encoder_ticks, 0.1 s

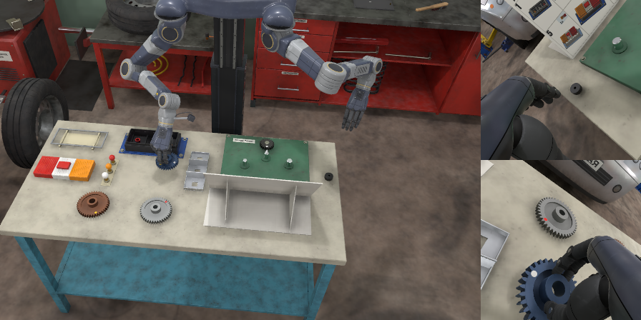R joints 86 37 -121 113 1 -69 56, 408 -194 90, 0 0 -100, 99 -16 0, 32, tips 15 23 124, 24 69 125, 6 70 125, -10 43 56, -22 42 51. L joints 46 86 105 88 -71 -109 -155, 183 550 203, 0 0 -100, -94 34 0, 96, tips 15 12 123, 21 -106 124, 4 -106 125, -13 -107 122, -28 -104 102. Torso joints 684. Base. Camera 1616 187 1416, -68 -4 -73, -10 99 4
3029,2470,669,3338,2059,1262,2687,32,15,23,124,24,69,125,6,70,125,-10,43,56,-22,42,51,2576,3023,3241,3052,1244,808,284,96,15,12,123,21,-106,124,4,-106,125,-13,-107,122,-28,-104,102,684,0,0,2048

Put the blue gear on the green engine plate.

2996,2477,700,3384,2086,1223,2652,17,18,55,113,22,53,120,6,54,119,-10,42,56,-21,41,51,2577,3022,3241,3051,1244,808,284,96,15,12,123,21,-106,124,4,-106,125,-13,-107,122,-28,-104,102,684,0,0,2048
